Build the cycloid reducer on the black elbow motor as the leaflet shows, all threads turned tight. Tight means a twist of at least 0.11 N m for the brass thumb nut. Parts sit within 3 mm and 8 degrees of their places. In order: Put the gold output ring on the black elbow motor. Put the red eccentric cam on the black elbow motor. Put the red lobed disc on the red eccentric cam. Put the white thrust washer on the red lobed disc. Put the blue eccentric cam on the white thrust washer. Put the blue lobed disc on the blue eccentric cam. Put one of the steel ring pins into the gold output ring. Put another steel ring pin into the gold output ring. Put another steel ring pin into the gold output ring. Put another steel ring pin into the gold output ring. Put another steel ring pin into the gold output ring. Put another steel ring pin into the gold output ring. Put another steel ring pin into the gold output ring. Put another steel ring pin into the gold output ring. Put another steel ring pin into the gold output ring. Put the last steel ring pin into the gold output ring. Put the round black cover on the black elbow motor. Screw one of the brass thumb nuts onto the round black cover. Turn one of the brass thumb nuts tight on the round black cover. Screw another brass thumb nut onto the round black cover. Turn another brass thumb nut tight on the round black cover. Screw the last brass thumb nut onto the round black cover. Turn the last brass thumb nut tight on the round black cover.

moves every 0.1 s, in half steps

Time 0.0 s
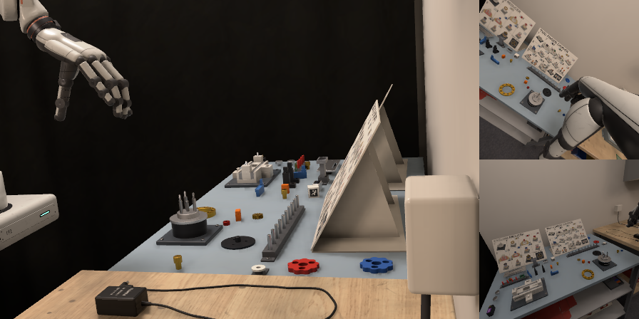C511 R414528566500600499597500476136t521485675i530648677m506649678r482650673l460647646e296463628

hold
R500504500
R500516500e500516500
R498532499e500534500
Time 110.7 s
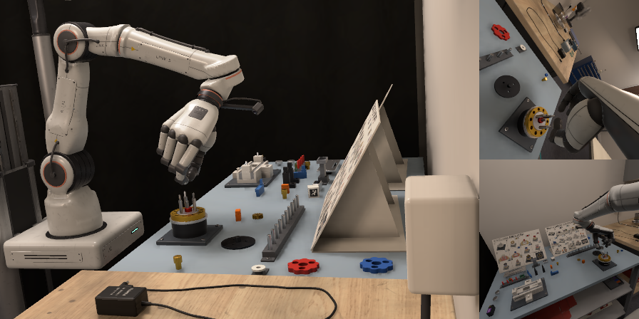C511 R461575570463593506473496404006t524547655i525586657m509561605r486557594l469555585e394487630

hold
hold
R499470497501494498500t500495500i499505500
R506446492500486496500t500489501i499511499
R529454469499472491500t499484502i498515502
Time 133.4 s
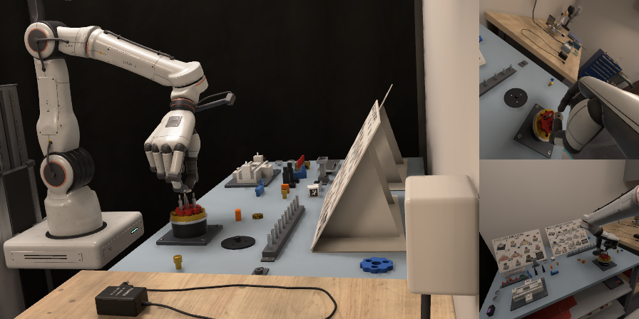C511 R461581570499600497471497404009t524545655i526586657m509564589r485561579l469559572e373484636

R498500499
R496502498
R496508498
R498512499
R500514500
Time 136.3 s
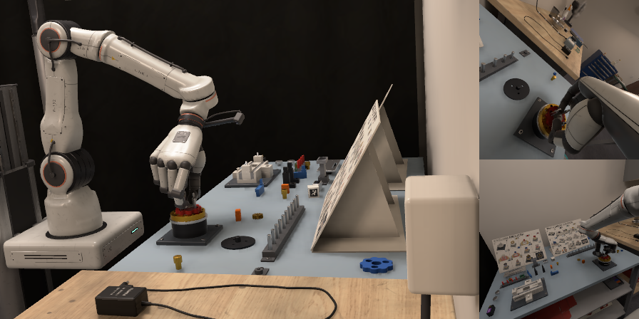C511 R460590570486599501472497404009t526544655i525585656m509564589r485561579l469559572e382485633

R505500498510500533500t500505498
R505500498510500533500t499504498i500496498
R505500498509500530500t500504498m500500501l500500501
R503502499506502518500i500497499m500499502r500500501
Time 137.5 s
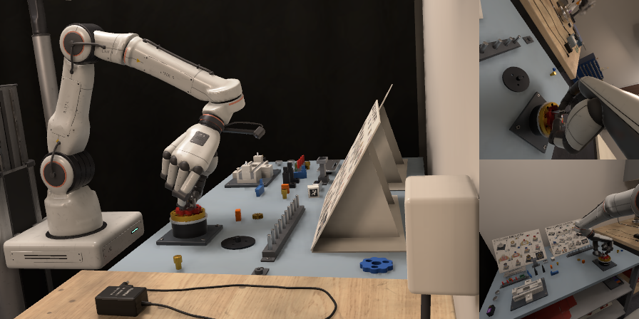C511 R460590570463593508472497404009t525544655i525586657m509563591r486560582l469558574e399489628

Rt500497500i500502500
Rt500497500i500503500
hold
Rt500498501
hold
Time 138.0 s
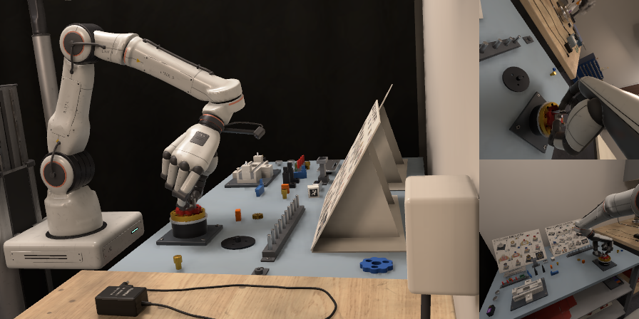C511 R460590570463593508472497404014t525541655i525589657m509563591r486560582l469558574e399489628

hold
R498494499
R498470499
R498444499t500501500i499501500m500499504r500499503l500499502
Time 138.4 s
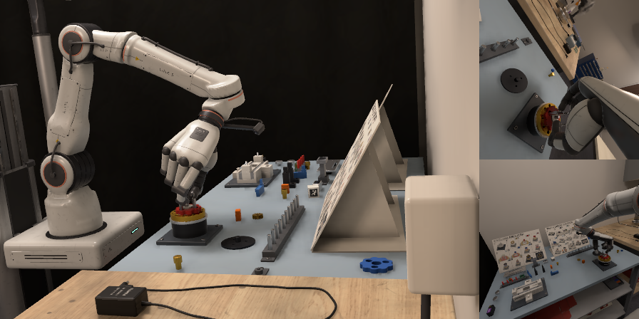C511 R460586570463593508472497404014t525540655i525589657m509563591r486560582l469558574e398488628

R497432501t500502500m500499508r500498506l501498505
R499436502t500502499i500501500m500499510r500499506
R500462500m500500508r500500505
R498486499m500500503r500501504l501500502
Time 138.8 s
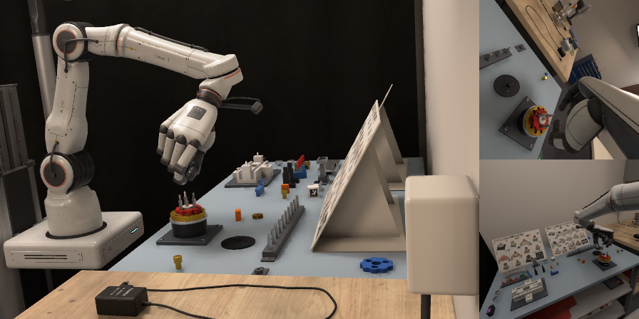C511 R460575570464593508472497404012t525542655i525591657m509562602r486558589l469556579e394487630

Rm500500503r500500503l500500502
Rm500500503r500500503l500500502
R500496500t500502500i500498500r500498504l501499505
R498474499498508499500i500498499r500499502l501499504
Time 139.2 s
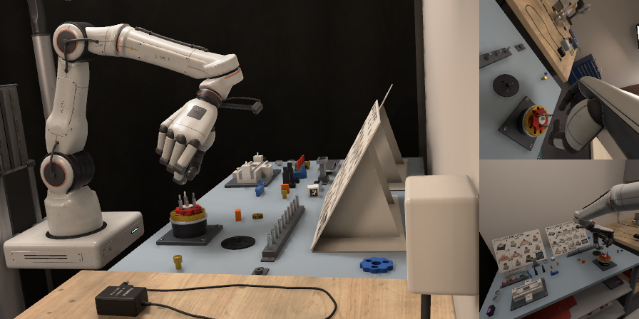C511 R460574570463593508471497404011t525543654i525590657m509562605r486557593l470555583e394487629

R492456492498518495500i500498500r500499502
R476460470496538489500t500501499i500498499r500500499
R457480447493558486500t500504498i501495498m500500496r500500496l501501497
R445510431491564485500t500499500i500499500m500500501r500499500l501500500
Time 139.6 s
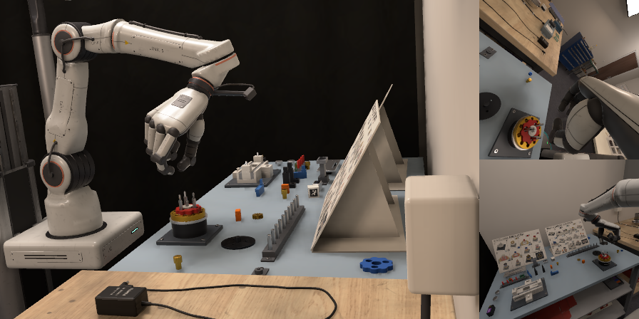C511 R455568563476596514441497419006t525546653i525586655m509562603r486557591l470556583e394487627

R438530426489560489500t500500501i500501501r500500501l500500501
R438540426487556490500
R440540426486556492500l500500501
R438540426485558494500
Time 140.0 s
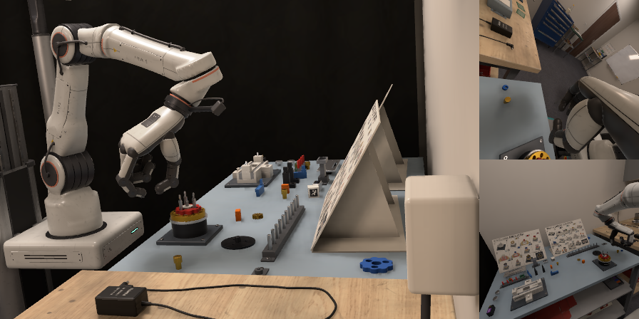C511 R442577546490599513412498453008t525545655i525588657m509562606r486557594l469555585e395489620

R440540426483558495500
R446546433482556497500
R451552442483556499500
R468556462485546500500
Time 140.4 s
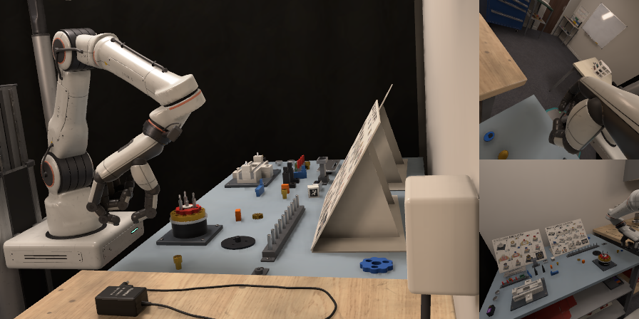C511 R432588532497600503400497494008t525545655i525588657m509562606r486557594l470555585e399493610

R485550485489532500500
R496530498
R499508502497504501500
hold
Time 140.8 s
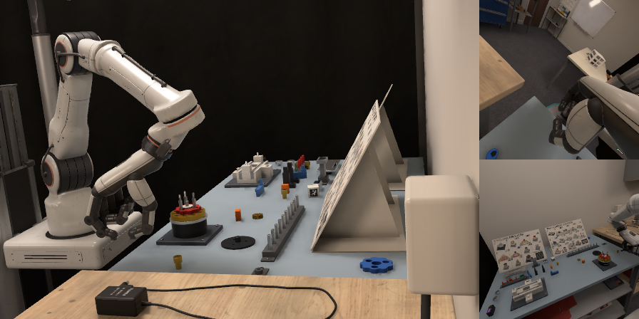C511 R431593531497600500400497505008t525545655i525588657m509562606r486557594l470555585e401495605

hold
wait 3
R498498504
hold
R499498502
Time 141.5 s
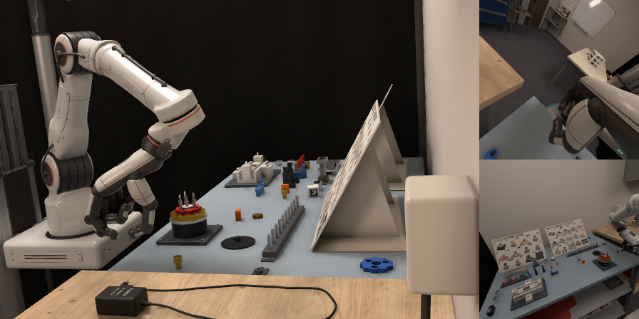C511 R431593531497600500400497505008t525545655i525588657m509562606r486557594l470555585e401495606

hold
hold
R517502486500496500500
R538508466500492500500
R557512448500490500500
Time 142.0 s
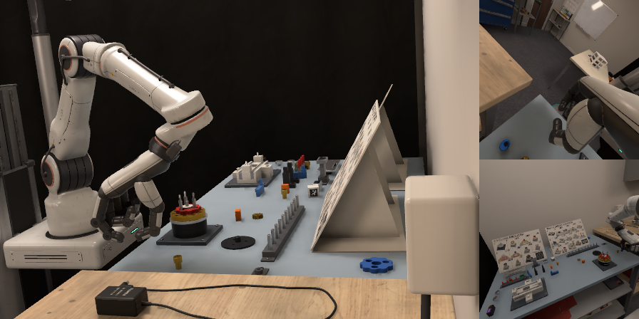C511 R436594526496600500400496501008t525545655i525589657m509562606r486557594l470555585e404497603

R568514438500488500500
R572514433498488499500
R571518435499488497500
R557532448499492497500
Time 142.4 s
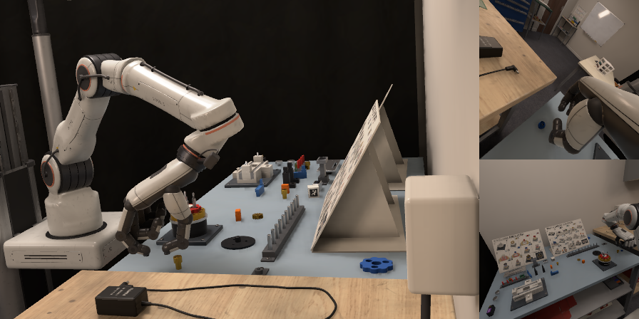C511 R452598512495600501400496493008t525545655i525589657m509562606r486557594l470555585e416510592

R542546463497496497500
R521546481
R505534493
R498518499
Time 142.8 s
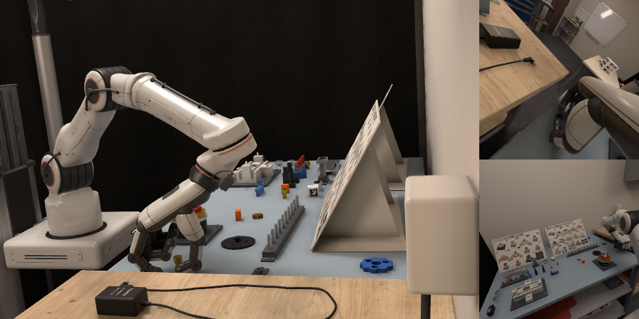C511 R456608508496600500400496492008t525545655i525589657m509562606r486557594l470555585e422518587

hold
hold
hold
R498496504
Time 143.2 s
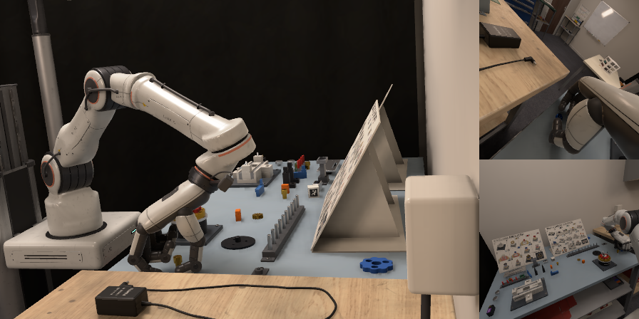C511 R456608508497600500400497492008t525545655i525589657m509562606r486557594l470555585e421517587

hold
hold
R499498502
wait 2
Rt499505500i500495500
hold
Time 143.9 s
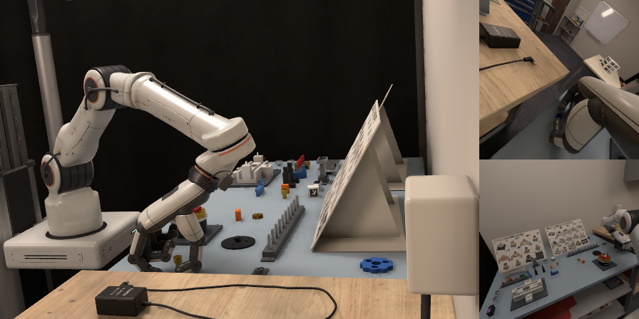C511 R456608508497600500400497492007t525546655i525588657m509562606r486557594l470555585e421517588

Ri501495500
Rt500503500i500495500
Ri500495500
Rt501498500i500499500
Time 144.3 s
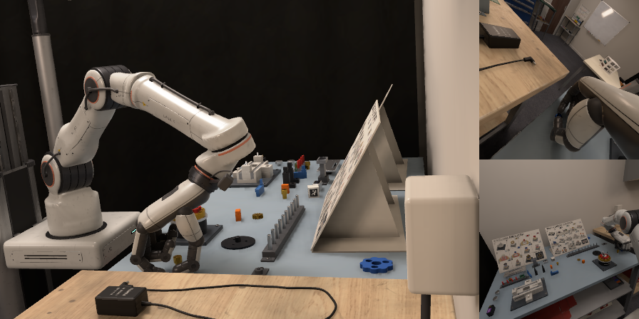C511 R456607508497600500400497492001t524550655i525583658m509562606r486557594l470555585e421517588

Rt501502498i501496497m500500498r500500499l501500499
Rt501506497i501494496m500499495r500500496l501500496
Rt501508496i502492495
Ri501492496m500500495r500500496l501501496
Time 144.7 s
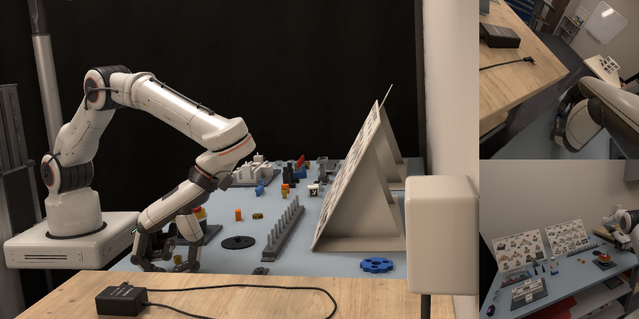C511 R456608508497600500400497492001t524549655i526582656m509561602r486557590l470555582e421517588

R499492502t501510496i502491496m500500495r500500496l501501496
R499482502i501491496r500500496
R498470504500488500500m500500496r500501496l500501497
R499458506500468500500m500500496r500501496l500501497
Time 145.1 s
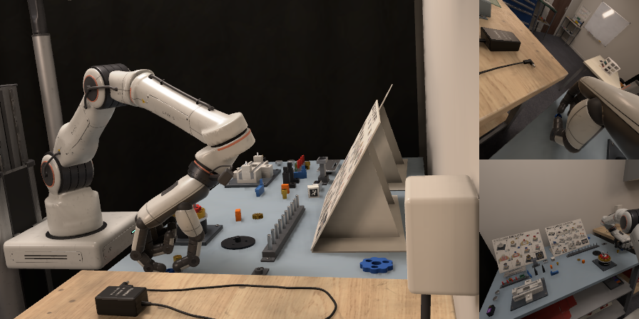C511 R456604508497600500401497489001t524549655i526582657m509561596r486557586l470557577e420515589

R500452515500446500500
R501450529498430499500m500500496r500501496l500501497
R501456544498422499500
R502464557497420501500m500501497r499501497l500501498
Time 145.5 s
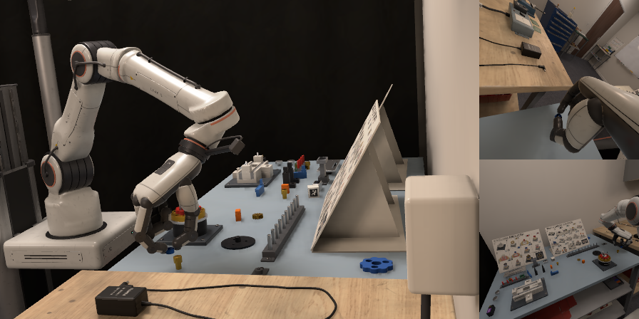C511 R457595514498600498418497443001t524549655i526582657m510561592r486558582l469558574e410499604

R503472564497418501500
R503474569500418500500m500502498r499502499l500501499
R502474572501416498500
R500474572501416498500
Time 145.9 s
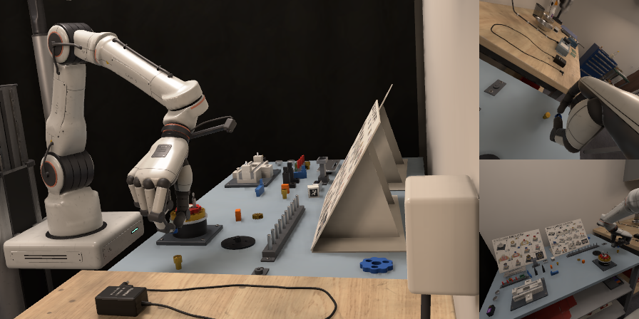C511 R458589528498600496467496406002t524549655i526582657m509563589r486560580l469559573e390487622

R501476570501416498500m500501500r500502499
R502476566501422498500
R502478557501430498500
R501482548501440498500
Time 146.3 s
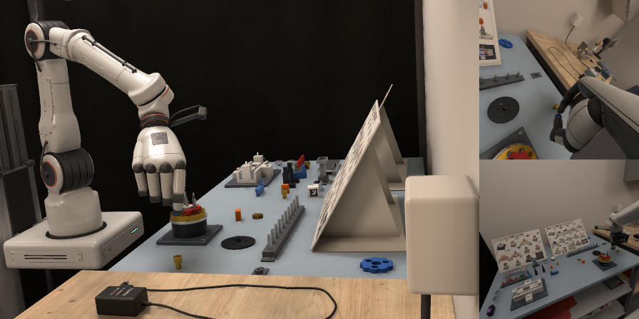C511 R458585542500600495526496404002t524549655i526582657m509564589r486561579l469559572e372484637

R501486539503452497500
R501488533503460497500
R501488529503464499500
R500488526503466499500
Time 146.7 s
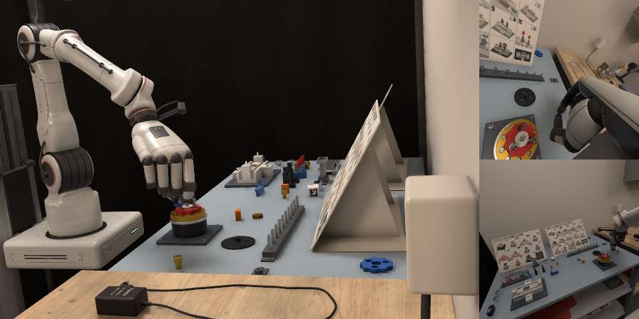C511 R459582550501600496556496417002t524549655i526582657m509564589r486561579l469559572e365485643

R501490524503468499500
R501492524503470499500
R501492524503470499500
R502490525503468499500
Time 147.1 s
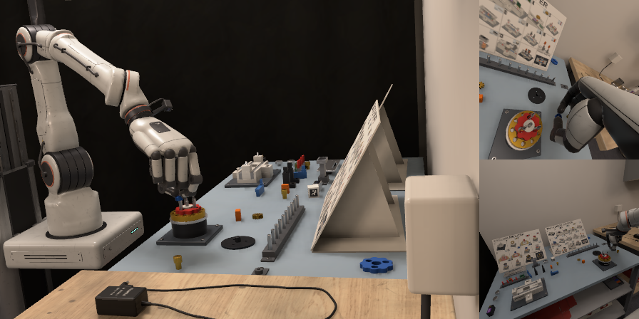C511 R459580555502600496574496433002t524549655i526582657m509564589r486561579l469559572e362485647

R502490527503466499500
R503488528503464497500
R503488529503462499500
R501488533503458499500
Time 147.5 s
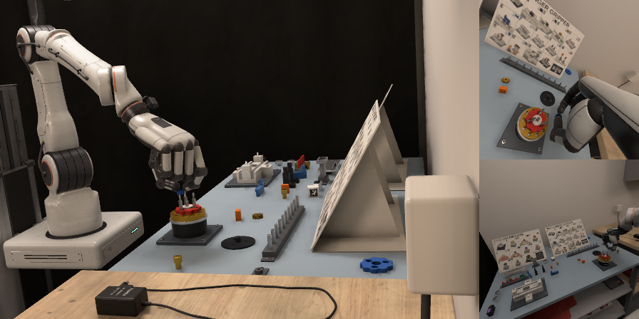C511 R460578561502600497589497455002t524549655i526582657m509564589r486561579l469559572e362486648

R502488536503454499500
R504492532503452499500
R503502529503448499500
R501512522504446500500
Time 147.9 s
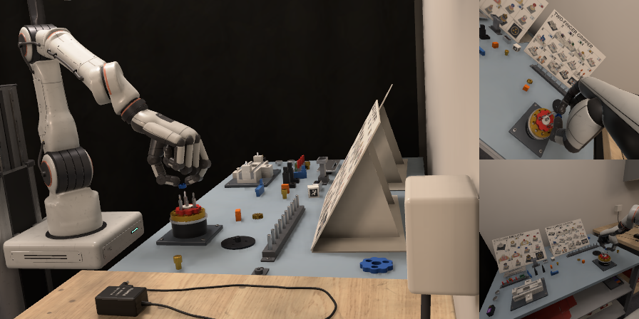C511 R460577569503600497599497490002t524549655i526582657m509564589r486561579l469559572e364485647

R502522516504448500500
R503530508504458500500
R500528504504470500500
R500516500
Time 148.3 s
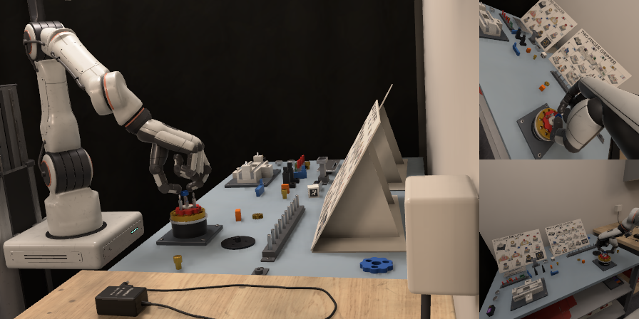C511 R460583571503600499597497522002t524549655i526582657m509564589r486561579l469559572e371484638

hold
hold
R500502500
R500504500501500503500
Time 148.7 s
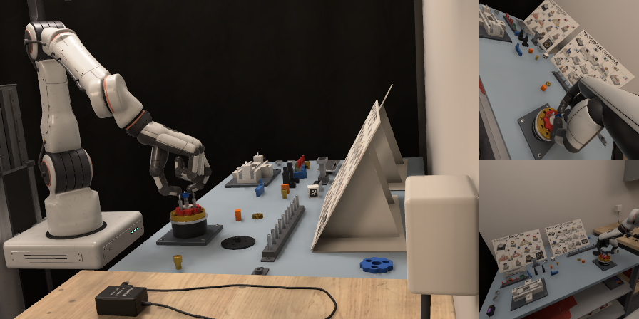C511 R461583571503600500597497523002t524549655i526582657m509564589r486561579l469559572e372484637

R500508500
R500508500
R500508500
hold
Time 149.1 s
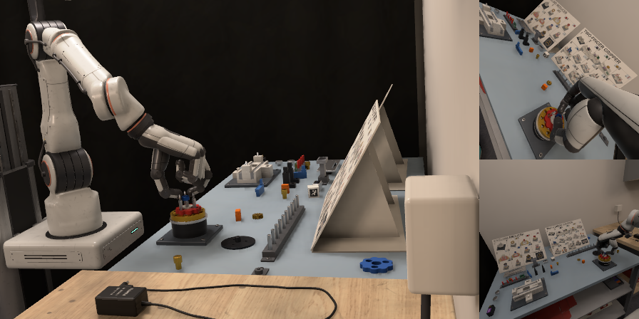C511 R461585571502600501597498523002t524549655i526582657m509564589r486561579l469559572e373484636

R499504502
R497504501t501510495i501492497
R498504499
hold
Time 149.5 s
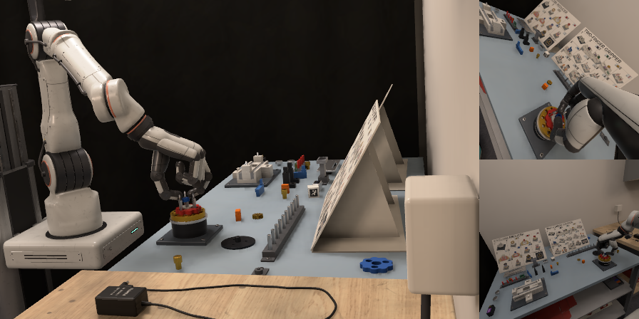C511 R460586571502600501597498523002t524550655i525582657m509564589r486561579l469559572e373484636

R500502500
hold
hold
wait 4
Ri502491495
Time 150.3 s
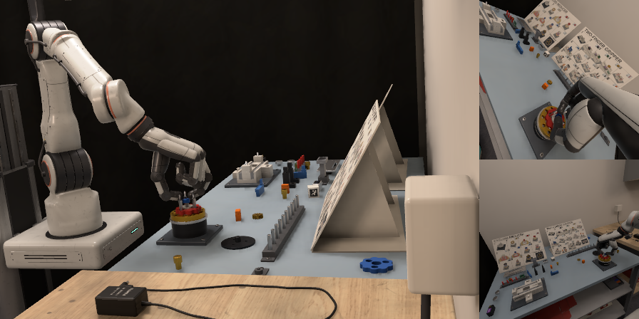C511 R461587571502600501597498523002t524550654i525582658m509564589r486561579l469559572e373484635

hold
hold
R501500498
R498502499
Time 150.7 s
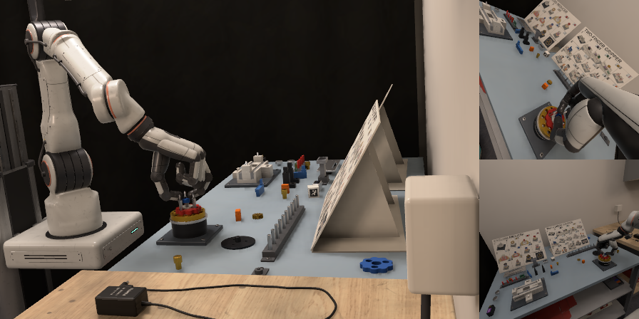C511 R461587571502600501597498523002t524550655i526582658m509564589r486561579l469559572e373484635

R498502499
R500502500
R500502500
hold
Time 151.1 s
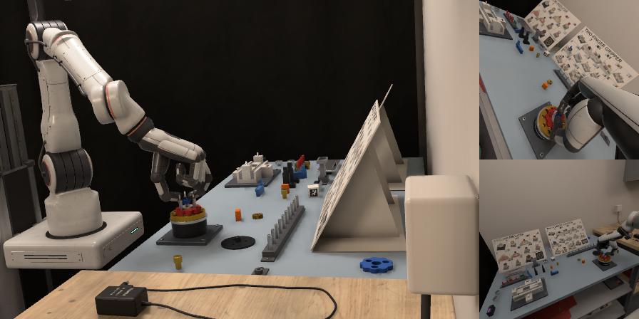C511 R461587571502600500597498523002t524550654i526582658m509564589r486561579l469559572e373484635

hold
hold
R500504500
R498508499
hold
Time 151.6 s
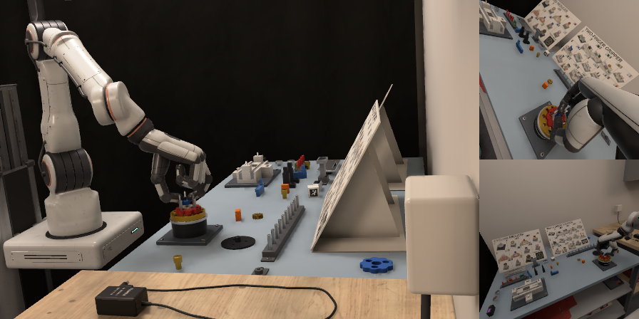C511 R461588571502600500597498523002t525550654i526582657m509564589r486561579l469559572e373484635

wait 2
Rt501505498i501495498
R500502500500498500500t500499500i500499500
Ri500501500
Rt500498500i500502500
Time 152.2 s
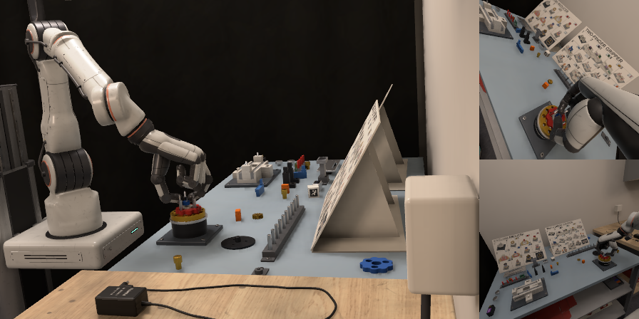C511 R461588571502600500597498524003t525549654i526582657m509564589r486561579l469559572e374484635

Rt500497500i500503500
Ri500503500
Rt499498500
hold
Rt499499500
hold
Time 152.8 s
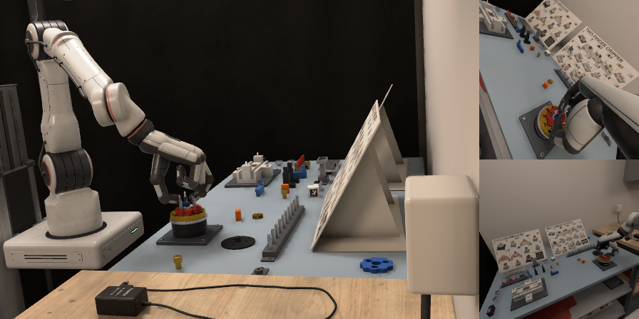C511 R461588571502600500597498524007t525546654i526586657m509564589r486561579l469559572e374484635

R497484501
R497460501
R500444500t500501500i499501500m500499503r500499502l500499502
R500442500500500500500t500502500m500499508r500496505l501497504
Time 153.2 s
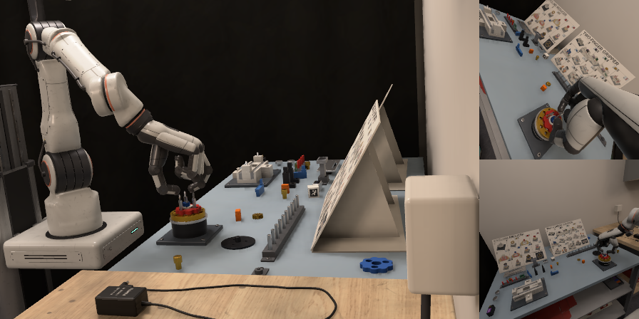C511 R460581571503600500597497524008t524546654i526586657m509564590r486561580l469559573e372484637

R500456500i499500499m500499508r500497509l502496506
R500478500m499500509r500499506l501498507
Rm499500503r500500504
Rm500500503r500500503l500500503
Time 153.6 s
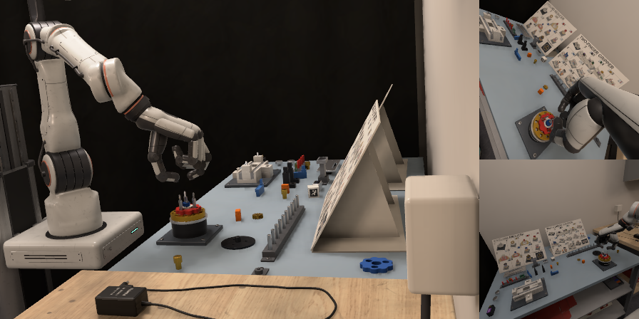C511 R461575571503600500597497524006t524547654i525586657m509563600r486558588l469556580e371484639

Rm500500503r500500503l501500503
Rr500500503
Rm500500503r500500503l501500503 B500499500
Rm500500503 B500492500
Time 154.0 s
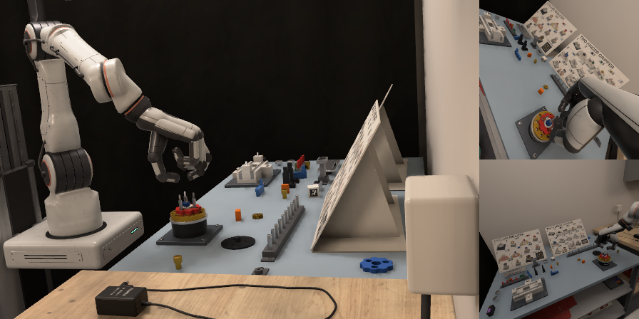C511 R461575571503600500597497524005t524547654i525586657m509562602r486558592l470556584e371484638

Rr500499502l500500501 B499479500
Rm500500502 B498465500
B498454500
B498446500
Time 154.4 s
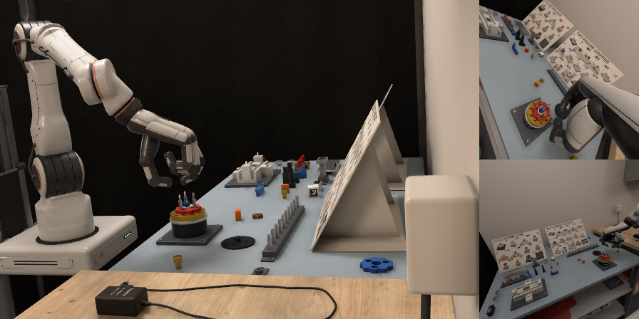C511 R457575558502600500597498524005t524547654i525586657m509562605r486557594l470555585e367484625

B498442500
B498442500
B498445500
B498454500
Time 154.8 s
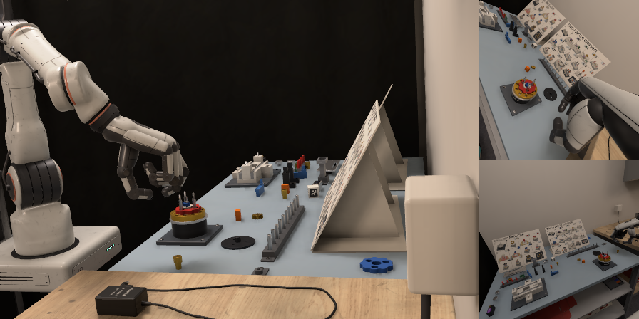C511 R450575533503600500597497524005t524547654i525586657m509562605r486557594l470555585e360484601

B498465500
B499479500
hold
hold
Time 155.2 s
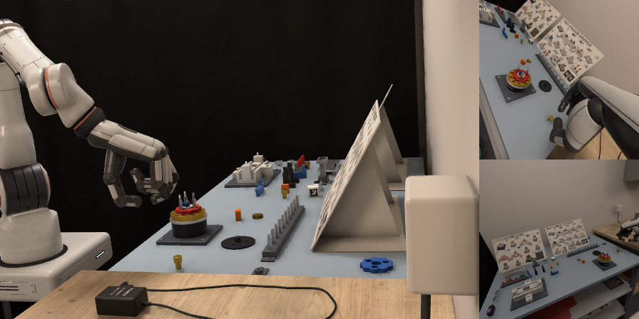C511 R447575523503600501597497524005t524547654i525586657m509562605r486557594l470555585e357484591

hold
hold
R501472498500502500500t500498500i500501500
R510450498500506500500t500493500i499507500
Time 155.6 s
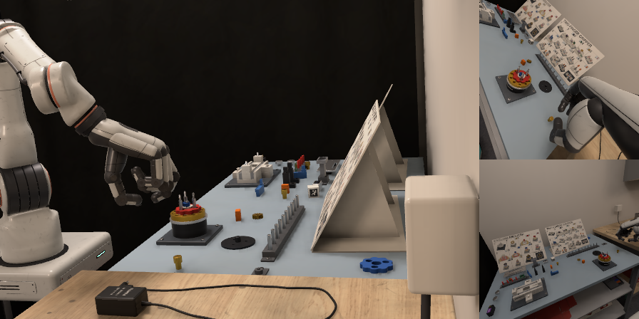C511 R447573524503600501597497523006t524547654i525586657m509562605r486557594l470555585e357484592

R543452492500512500500t499488501i498512500
R577474483500516500500t498484505i497516504
R596498478500516500500t496484513i497515512
R602514476500516500500t496490511
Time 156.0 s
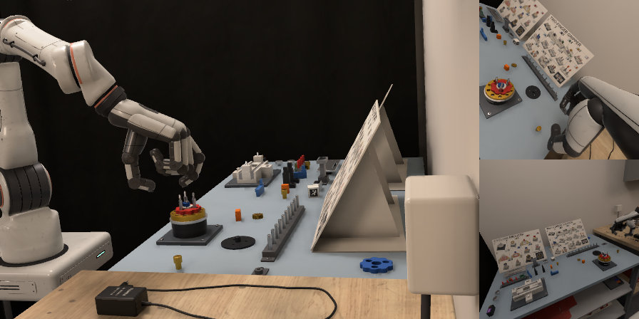C511 R461567520502600501599498513031t522530660i522604662m509562605r486557594l470555585e361484586

R603520477499518497500t497494508i499505508
R603520477497516497500t498500502
R603520479497516497500
R603522477498516495500t501501499
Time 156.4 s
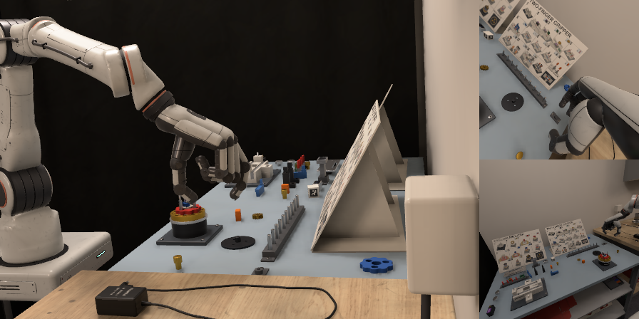C511 R484571515500600501600500500038t519526668i521609670m509562605r486557594l470555585e375487576

R602520476498516495500t502499501
R602520476497516497500t502498501
R603520479497516497500
R603520479498516495500
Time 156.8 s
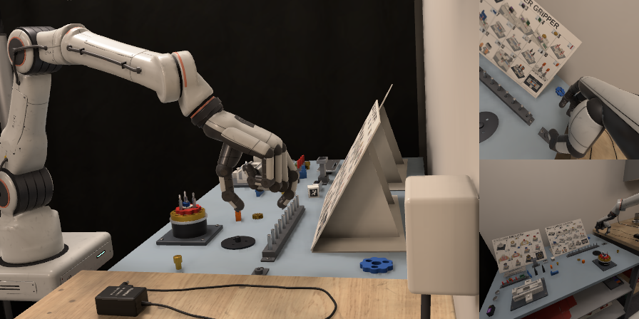C511 R506576510500600501599500489039t521525669i521609670m509562605r486557594l470555585e390493567

R603520477498516495500
R602520476497516497500
R603520477497516497500
R601518478497516497500
